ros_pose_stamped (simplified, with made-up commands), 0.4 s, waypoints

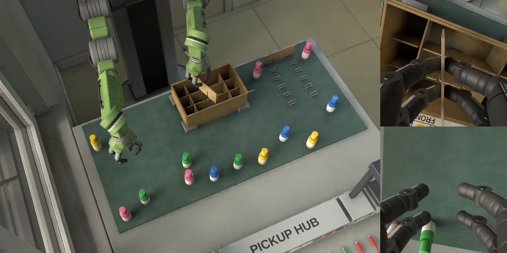R 586 -292 155, 0 0 -100, -26 96 0, 31, tips 19 -23 146, 18 23 147, -18 23 146, -18 -24 147. L 411 73 171, -1 -1 -100, -32 95 0, 0, tips 18 5 146, 18 -7 145, -18 -7 146, -18 6 145. Base. Camera 1333 -285 1647, -45 15 -88, 39 92 -4
right_pose: {position: {x: 0.5861, y: -0.2921, z: 0.1549}, orientation: {x: -0.133, y: 0.991, z: -0.001, w: 0.000}}
right_gripper: {position: 0.0307}
right_thumb: {thumb_x: 0.0187, thumb_y: -0.0234, thumb_z: 0.1465}
right_index: {index_x: 0.0184, index_y: 0.0233, index_z: 0.1466}
right_middle: {middle_x: -0.0184, middle_y: 0.0228, middle_z: 0.1462}
right_ring: {ring_x: -0.0184, ring_y: -0.0236, ring_z: 0.1467}
left_pose: {position: {x: 0.4106, y: 0.0730, z: 0.1710}, orientation: {x: 0.164, y: -0.986, z: 0.004, w: 0.008}}
left_gripper: {position: 0.0000}
left_thumb: {thumb_x: 0.0185, thumb_y: 0.0052, thumb_z: 0.1456}
left_index: {index_x: 0.0184, index_y: -0.0073, index_z: 0.1454}
left_middle: {middle_x: -0.0184, middle_y: -0.0067, middle_z: 0.1457}
left_ring: {ring_x: -0.0184, ring_y: 0.0058, ring_z: 0.1455}
base: {forward: 0.0000, left: 0.0000, turn_left: 0.000}

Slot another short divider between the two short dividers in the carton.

right_pose: {position: {x: 0.5860, y: -0.2922, z: 0.1551}, orientation: {x: -0.133, y: 0.991, z: -0.001, w: 0.001}}
right_gripper: {position: 0.0311}
right_thumb: {thumb_x: 0.0187, thumb_y: -0.0235, thumb_z: 0.1464}
right_index: {index_x: 0.0184, index_y: 0.0234, index_z: 0.1459}
right_middle: {middle_x: -0.0184, middle_y: 0.0231, middle_z: 0.1462}
right_ring: {ring_x: -0.0184, ring_y: -0.0238, ring_z: 0.1459}
left_pose: {position: {x: 0.4094, y: 0.0818, z: 0.1479}, orientation: {x: -0.003, y: -1.000, z: 0.004, w: 0.007}}
left_thumb: {thumb_x: 0.0185, thumb_y: -0.0167, thumb_z: 0.1324}
left_index: {index_x: 0.0184, index_y: 0.0241, index_z: 0.1249}
left_middle: {middle_x: -0.0184, middle_y: 0.0255, middle_z: 0.1244}
left_ring: {ring_x: -0.0184, ring_y: -0.0242, ring_z: 0.1265}
